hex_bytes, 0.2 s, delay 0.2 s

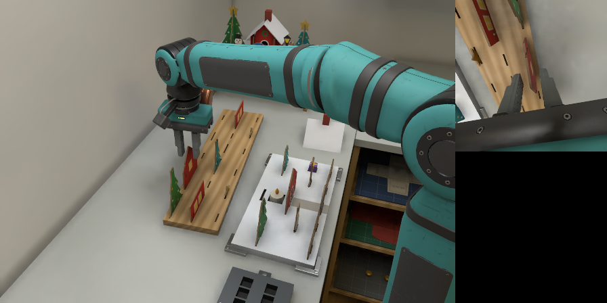R -99 581 776, 0 100 0, -96 0 26, 26. Camera 1497, -1 60 80, 100 1 0

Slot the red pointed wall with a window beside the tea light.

800800800800800800FFE
